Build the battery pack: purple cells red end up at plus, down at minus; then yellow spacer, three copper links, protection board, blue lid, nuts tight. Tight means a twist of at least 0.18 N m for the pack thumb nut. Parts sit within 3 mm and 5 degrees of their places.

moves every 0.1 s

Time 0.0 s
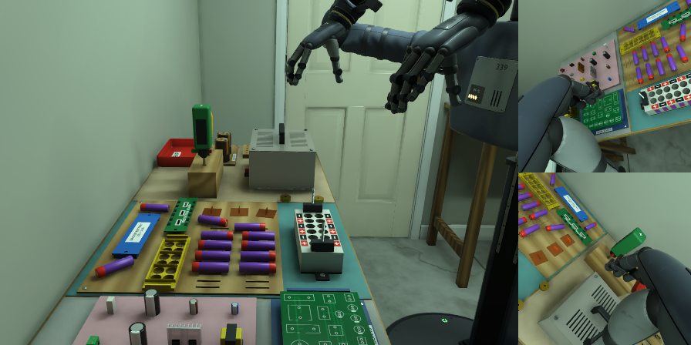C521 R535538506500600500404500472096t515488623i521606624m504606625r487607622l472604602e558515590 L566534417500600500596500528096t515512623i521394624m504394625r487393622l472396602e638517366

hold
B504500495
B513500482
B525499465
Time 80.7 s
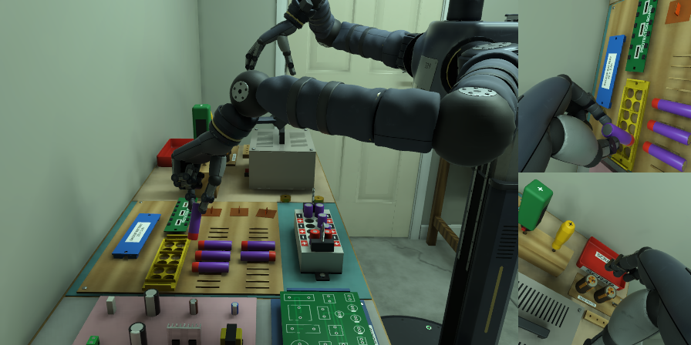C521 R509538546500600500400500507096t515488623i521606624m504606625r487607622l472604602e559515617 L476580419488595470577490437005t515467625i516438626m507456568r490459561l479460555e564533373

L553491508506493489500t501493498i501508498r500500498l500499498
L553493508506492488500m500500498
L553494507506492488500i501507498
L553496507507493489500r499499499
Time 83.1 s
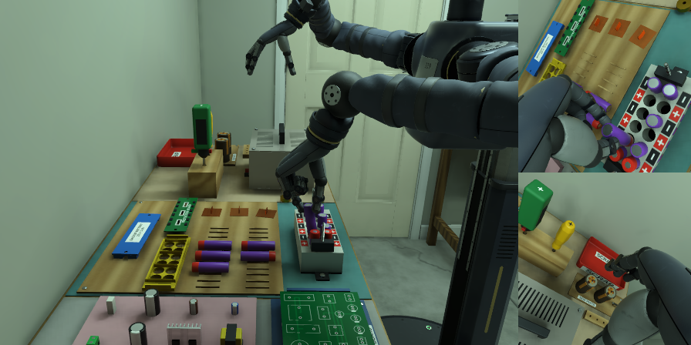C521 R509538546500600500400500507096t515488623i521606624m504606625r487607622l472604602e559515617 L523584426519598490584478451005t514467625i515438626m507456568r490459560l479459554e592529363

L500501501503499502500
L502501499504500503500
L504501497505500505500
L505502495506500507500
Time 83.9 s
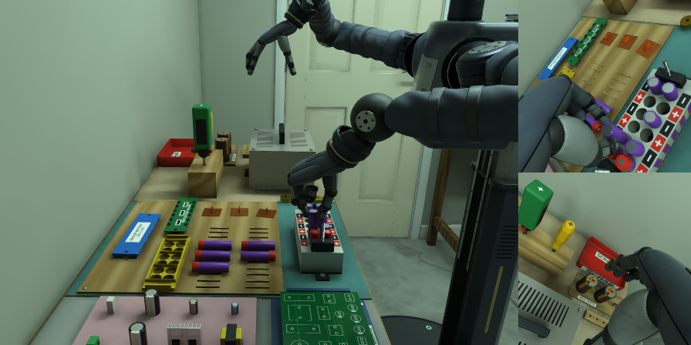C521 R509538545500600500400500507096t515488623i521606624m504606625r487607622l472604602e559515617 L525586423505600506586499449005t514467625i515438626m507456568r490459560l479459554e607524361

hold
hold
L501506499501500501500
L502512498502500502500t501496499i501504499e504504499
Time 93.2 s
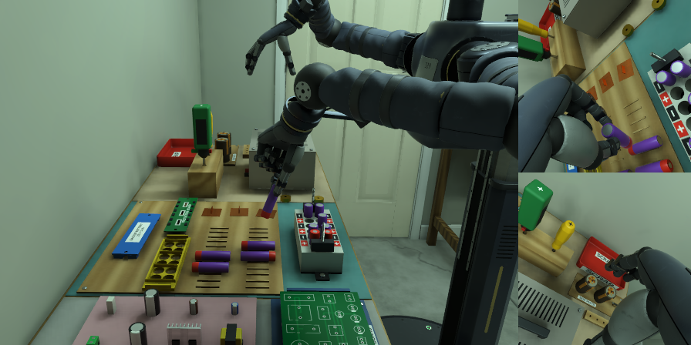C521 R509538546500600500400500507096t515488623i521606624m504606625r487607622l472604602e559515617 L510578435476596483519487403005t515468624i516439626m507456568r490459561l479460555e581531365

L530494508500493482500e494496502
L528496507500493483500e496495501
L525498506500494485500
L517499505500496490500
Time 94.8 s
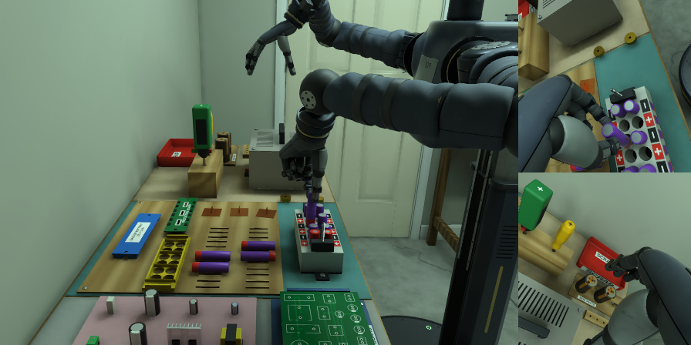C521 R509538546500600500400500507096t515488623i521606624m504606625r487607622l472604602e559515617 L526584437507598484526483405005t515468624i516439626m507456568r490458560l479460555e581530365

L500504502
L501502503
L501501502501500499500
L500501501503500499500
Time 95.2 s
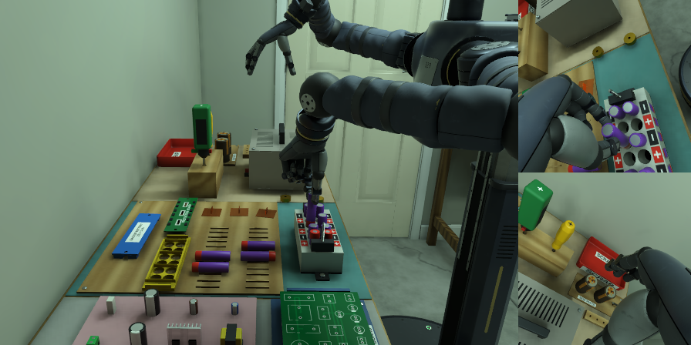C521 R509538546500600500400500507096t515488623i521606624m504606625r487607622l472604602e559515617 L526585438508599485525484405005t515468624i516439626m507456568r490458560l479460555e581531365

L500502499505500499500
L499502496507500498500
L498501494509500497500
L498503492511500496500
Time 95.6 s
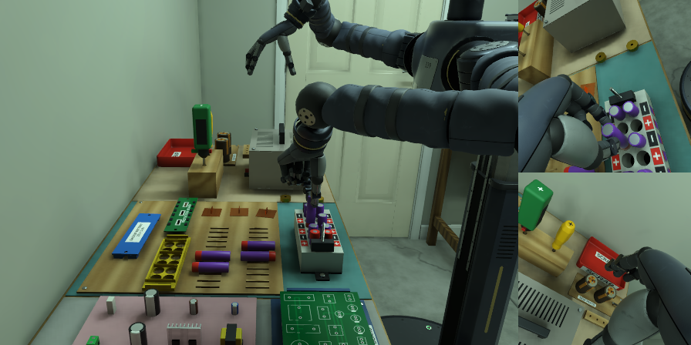C521 R509538546500600500400500507096t515488623i521606624m504606625r487607622l472604602e559515617 L526585437511599497525494403005t515468624i516439626m507456568r490458560l479460555e584531365

L498504492511500496500
L499503494507500498500
hold
L500500500
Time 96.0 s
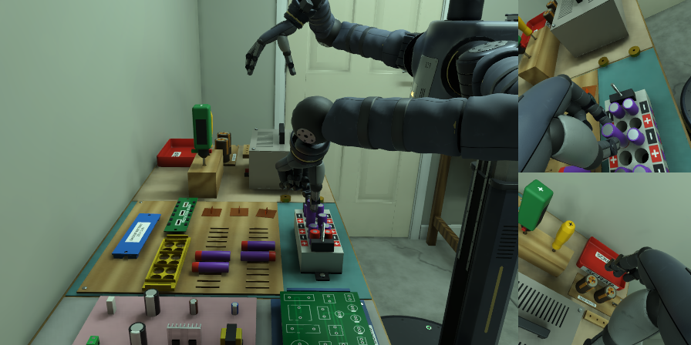C521 R509538545500600500400500507096t515488623i521606624m504606625r487607622l472604602e559515617 L526587435514599505525502403005t515468624i516439626m507456568r490458560l479460555e586531364

L500500501500500500500
L500501500
L500507499501500499500
L500513498502500499500
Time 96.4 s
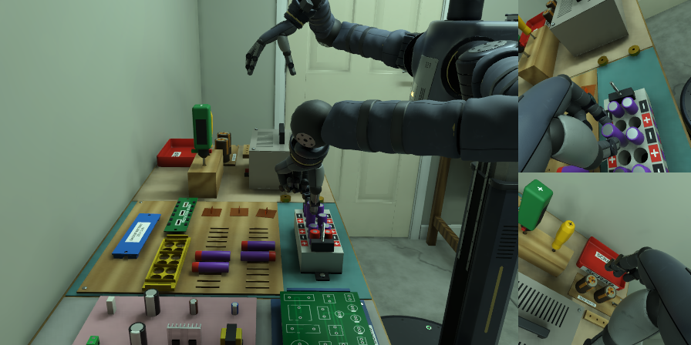C521 R509538546500600500400500507096t515488623i521606624m504606625r487607622l472604602e559515617 L525589435515599506525502403005t515468624i516439626m507456568r490458560l479460555e586531364

L500516499502500500500t499494499
L499515499t499496499i500504499
L500509500t500499500i500501500
L500503500500500500500t501501500i500499500
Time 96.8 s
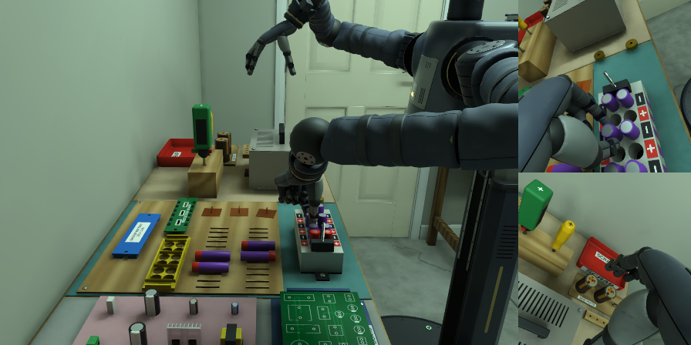C521 R509538546500600500400500507096t515488623i521606624m504606625r487607622l472604602e559515617 L525594435515599508525504403006t515469625i515438626m507456568r490458560l479460555e586532364

Lt501502500i500498500
Lt501503500i500497500
Lt500503500i500496500
Lm500500501r500500501l500500501
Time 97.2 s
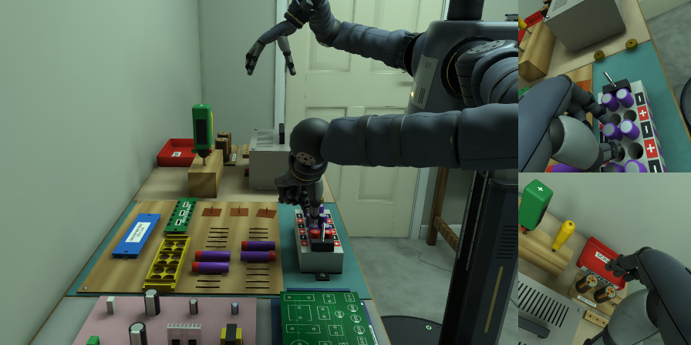C521 R509538546500600500400500507096t515488623i521606624m504606625r487607622l472604602e559515617 L525594435515599508525504403011t515472625i516435626m507456568r490458560l479460555e585532364

Lm500500502r500501503l500500502
Lr500502503
Lm500500502r500501503l500500502
Lm499500502l500500502
L500499500m499500502r500500502
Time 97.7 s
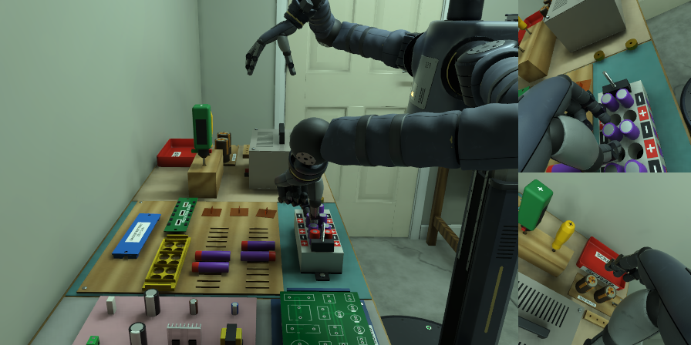C521 R509538546500600500400500507096t515488623i521606624m504606625r487607622l472604602e559515617 L525594435515599508525504403013t515473625i516433626m507456571r490460564l478460558e586532364

L500498500m500500502
L500493500m500500502l501501501
L499488499m500500502
L494484495499502504500
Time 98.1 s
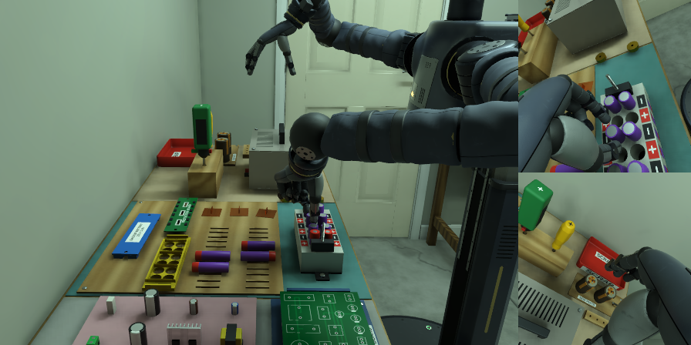C521 R509538546500600500400500507096t515488623i521606624m504606625r487607622l472604602e559515617 L525591434515599508525504403013t515473625i516433626m506457573r491460565l479461559e586532364

L488484490498505508500
L481493483497508512500
L476504478496509514500
L475512477496509516500
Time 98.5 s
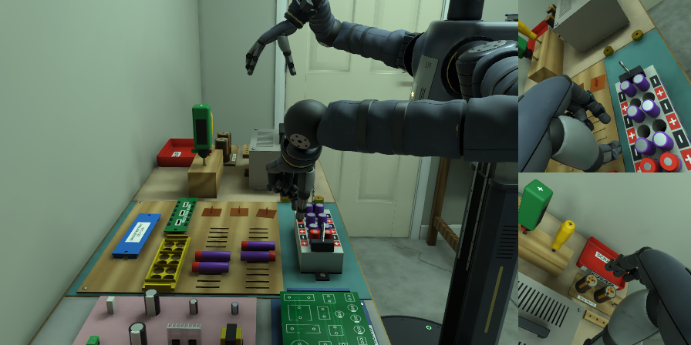C521 R509538546500600500400500507096t515488623i521606624m504606625r487607622l472604602e559515617 L517588428499600503515503401013t515473625i516433626m506457574r491460565l479461559e586531364

L476516478497509516500
L481519481497508514500
L486519486498507513500
L492516492499505509500
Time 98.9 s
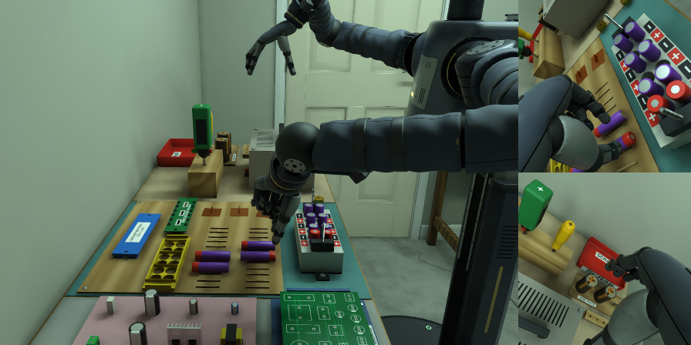C521 R509538546500600500400500507096t515488623i521606624m504606625r487607622l472604602e559515617 L507596419478598500502501400013t515473625i516433626m506457574r491460565l479461559e586533364

L497511497499503506500
L500506500
L501502500
hold
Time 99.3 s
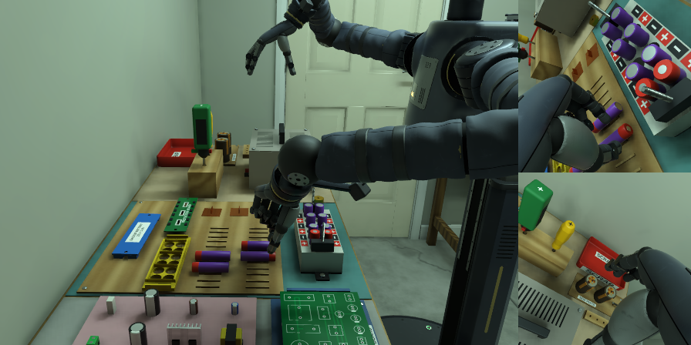C521 R509538546500600500400500507096t515488623i521606624m504606625r487607622l472604602e559515617 L507599419473596500499500400013t515473625i516433626m506457574r491460565l479461559e586533364

hold
L500507500500501500500
L500514500
L500516500
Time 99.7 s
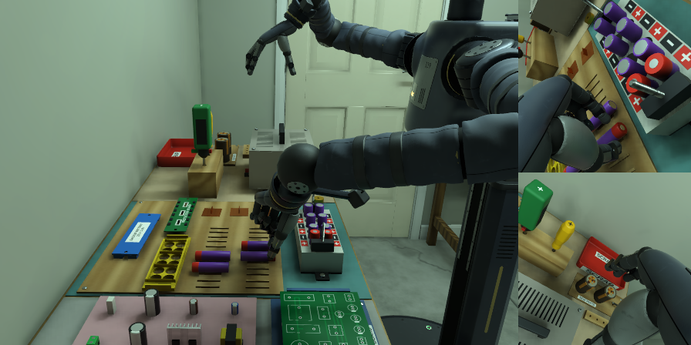C521 R509538546500600500400500507096t515488623i521606624m504606625r487607622l472604602e559515617 L507603418473596501498500400013t515473625i516433626m506457574r491460565l479461559e585534364

L500513500
L500509501
L500505501
hold
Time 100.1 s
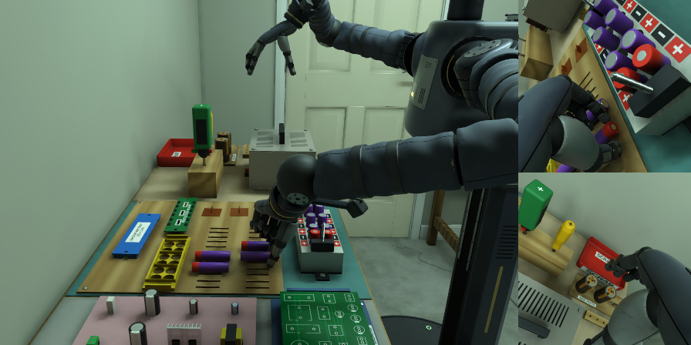C521 R509538546500600500400500507096t515488623i521606624m504606625r487607622l472604602e559515617 L506606419473596501498500400013t515473625i516434626m506457574r491460565l479461559e584535365

hold
Lt500495500i500505500
Lt500494500i500506500
Lt500494500i500507500
Lt500494500i501507500
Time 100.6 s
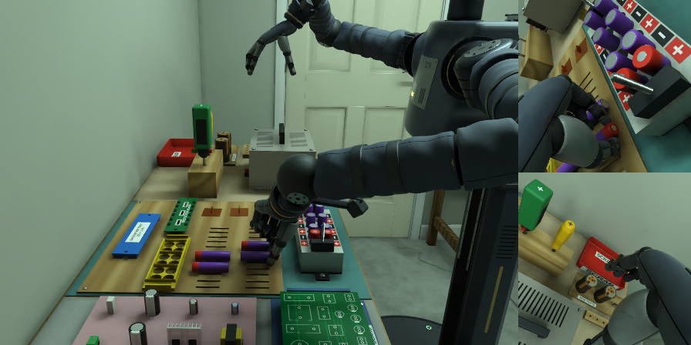C521 R509538546500600500400500507096t515488623i521606624m504606625r487607622l472604602e559515617 L507606419473596501498500400006t515468625i515437626m506456574r491460565l479461559e584535365

L500501499t500498499i500505499
Lt500493498i501508497m500500499r499500499l500500499
Lt501491497i502511496m500500497r500500497l500500497
L500499499
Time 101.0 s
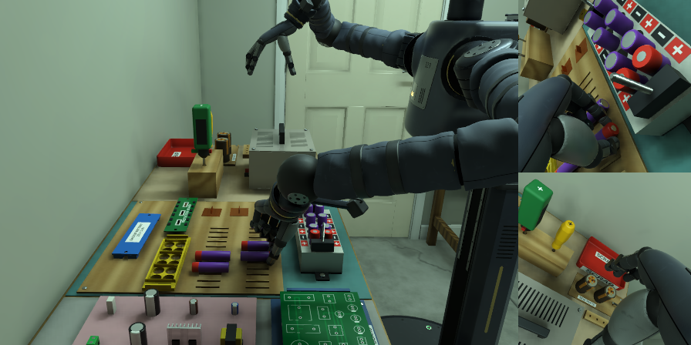C521 R509538546500600500400500507096t515488623i521606624m504606625r487607622l472604602e559515617 L507606419473596501498500400005t515467625i515438626m506456573r490460564l479461558e584535365

L500496499m500500497r500500497
Lt501493498i501509498m500500497r500500497l501499498
L500498501t500495498i500506498m500500497l501499498
Li500505498m500500497r500499498l500499498
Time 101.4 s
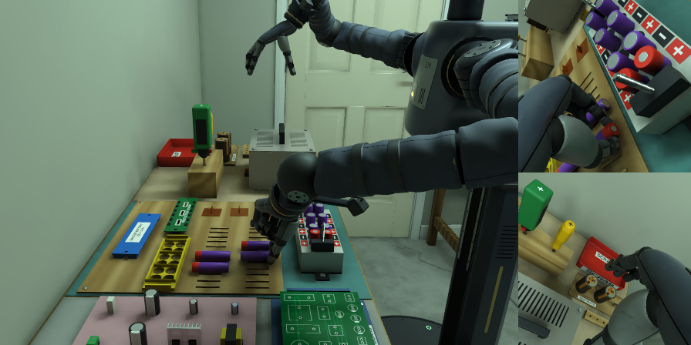C521 R509538546500600500400500507096t515488623i521606624m504606625r487607622l472604602e559515617 L507605418473596501498500400005t515468625i516439626m506456569r490460561l479460555e585535365

hold
Lt501494499i501505499r499498500
hold
hold
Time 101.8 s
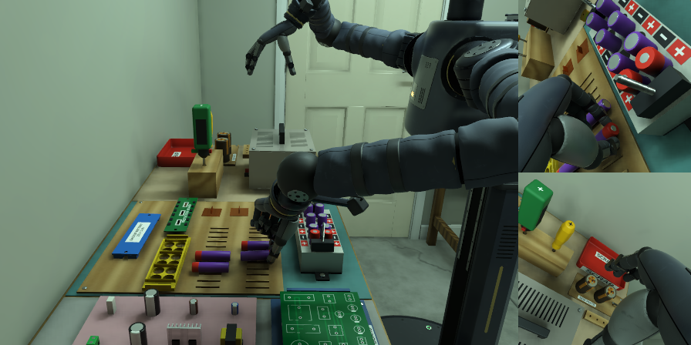C521 R509538546500600500400500507096t515488623i521606624m504606625r487607622l472604602e559515617 L507605419473596501498500400005t515468624i516438626m506456567r490459560l479460554e585535365

L500499500
L501496500500500503500
L502490500500500508500t500496499m500500501l500500501
L503487500500500512500i500505499r500501501
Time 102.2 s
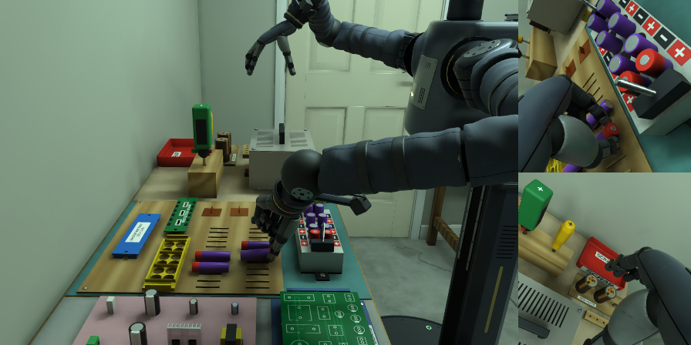C521 R508538546500600500400500507096t515488623i521606624m504606625r487607622l472604602e559515617 L507603419468595501498500400005t515467625i516438626m506456568r490458560l478460554e587533364

L503486500500500513500t500497499
L503486500501500513500i500504499m500500501
L502487500501500513500m500500502r500500501l501501501
L502490500500499511500
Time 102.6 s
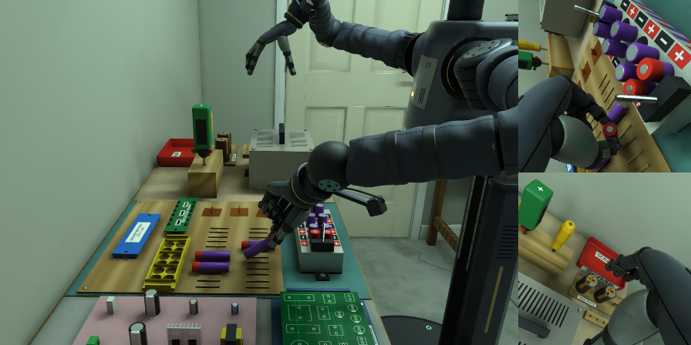C521 R509538546500600500400500507096t515488623i521606624m504606625r487607622l472604602e559515617 L507597419450586501498500400006t515468625i515439626m506456569r490459561l478460555e595529362

L501495500r500500501
Lt501497499
Lm500500501r500500501l500500501
hold
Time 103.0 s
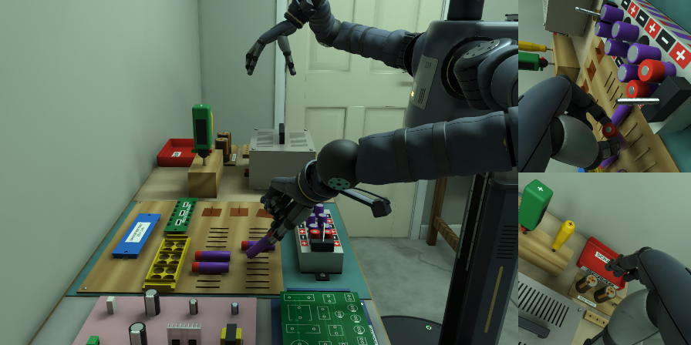C521 R509538546500600500400500507096t515488623i521606624m504606625r487607622l472604602e559515617 L507595419446584500499500400006t516468624i515439626m506456570r490459562l479461556e597528362

L501496500500500499500t500494499i501505499
L501489500500500498500m500500499r500500499l501499499
L504480504501498494500m500500498r500500498
L508472509501496488500i501505498
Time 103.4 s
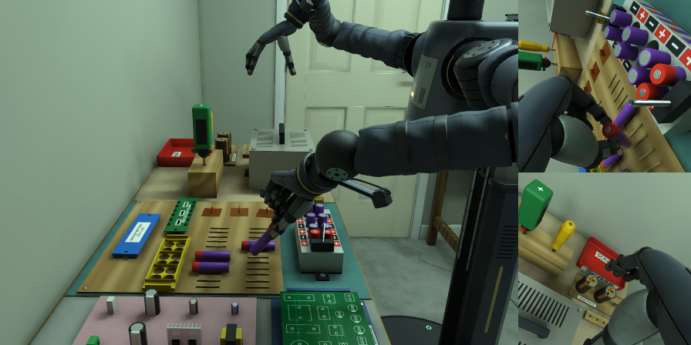C521 R509538545500600500400500507096t515488623i521606624m504606625r487607622l472604602e559515617 L508591419449586500500501400005t516468625i516438626m507456570r490459562l479460556e597527362

L514470514501494483500
L520473518501493482500
L524478520502493483500
L525482522503494483500
